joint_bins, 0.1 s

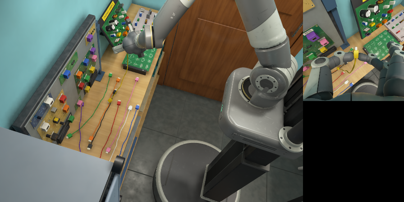R joints 19 36 11 124 56 -34 73, 643 -164 1097, 56 -37 -74, -59 -81 -5, 8, tips 0 -11 157, 30 98 175, 0 21 159, -30 99 175. Torso joints 981. Base. Camera 341 651 1946, 8 -56 -83, -94 -31 11

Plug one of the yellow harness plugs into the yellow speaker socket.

135 119 131 131 112 135 124 0 128 128 128 128 127 129 128 128 128 128 127 129 128 128 128 128
